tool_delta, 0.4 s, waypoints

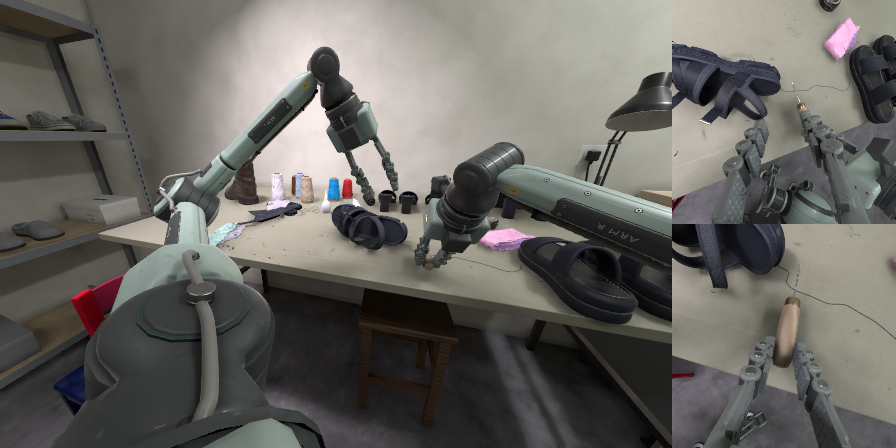R 198 238 417, 5 82 57, 98 6 -18, 24. L 98 98 491, 49 84 22, 85 -41 -33, 44. Camera 287, 0 36 93, 100 0 0

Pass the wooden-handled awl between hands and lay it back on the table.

R486508520496499493476 L500500500500500500500
